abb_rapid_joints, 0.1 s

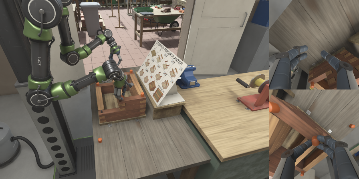R joints -3 -24 133 29 -76 140, 355 -147 1015, 3 5 -100, -71 -71 -5, 9, tips 0 -12 144, 12 15 145, -12 13 146. L joints 32 -9 118 39 -97 112, 394 339 993, -1 0 -100, 71 -71 0, 35, tips 0 27 145, 12 -25 146, -12 -26 146. Torso joints 775. Base. Camera 230 -921 1626, 21 78 -59, 97 -25 1
T_ROB_R: MoveAbsJ [-3.1,-23.9,132.8,28.6,-76.3,139.8], vmax, fine, tool0;
T_ROB_R: g_MoveTo 9.1;
T_ROB_R: Set_thumb [0.0,-12.1,143.9];
T_ROB_R: Set_index [11.5,15.4,145.4];
T_ROB_R: Set_middle [-11.5,12.7,145.7];
T_ROB_L: MoveAbsJ [32.4,-9.2,118.2,39.0,-96.9,111.9], vmax, fine, tool0;
T_ROB_L: g_MoveTo 35.0;
T_ROB_L: Set_thumb [0.0,26.6,145.4];
T_ROB_L: Set_index [11.5,-25.3,146.1];
T_ROB_L: Set_middle [-11.5,-25.6,146.4];
Set_torso [775.4];
Set_base [0.0,0.0,0.0];

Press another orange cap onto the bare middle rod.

T_ROB_R: MoveAbsJ [-3.1,-24.3,130.1,29.0,-73.7,138.4], vmax, fine, tool0;
T_ROB_R: g_MoveTo 0.0;
T_ROB_R: Set_thumb [0.0,14.5,129.5];
T_ROB_R: Set_index [11.5,-12.0,131.1];
T_ROB_R: Set_middle [-11.5,-12.9,132.1];
T_ROB_L: MoveAbsJ [32.2,-9.1,118.1,38.9,-96.8,112.0], vmax, fine, tool0;
T_ROB_L: Set_thumb [0.0,26.7,144.9];
T_ROB_L: Set_index [11.5,-25.6,146.2];
T_ROB_L: Set_middle [-11.5,-25.6,146.5];
Set_base [-0.1,0.0,0.0];
